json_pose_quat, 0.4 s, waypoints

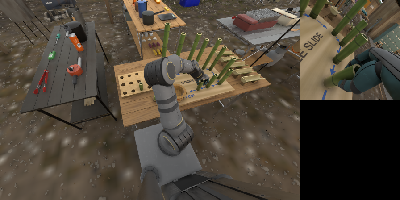R 348 -348 102, -1 -16 -99, -23 -96 16, 21, tips 13 22 104, 17 56 105, 3 55 106. Base. Head -17 59. Camera 4 138 653, 50 -15 -86, -29 -96 0
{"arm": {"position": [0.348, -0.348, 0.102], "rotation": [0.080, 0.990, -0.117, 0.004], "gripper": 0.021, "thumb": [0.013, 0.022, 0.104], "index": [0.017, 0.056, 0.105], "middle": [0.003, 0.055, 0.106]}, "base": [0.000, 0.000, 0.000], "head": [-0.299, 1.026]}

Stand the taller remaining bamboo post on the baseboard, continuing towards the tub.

{"arm": {"position": [0.349, -0.359, 0.096], "rotation": [0.017, 0.993, -0.117, -0.004], "gripper": 0.006, "thumb": [0.013, 0.038, 0.099], "index": [0.017, 0.046, 0.103], "middle": [0.004, 0.048, 0.104]}, "head": [-0.296, 1.027]}
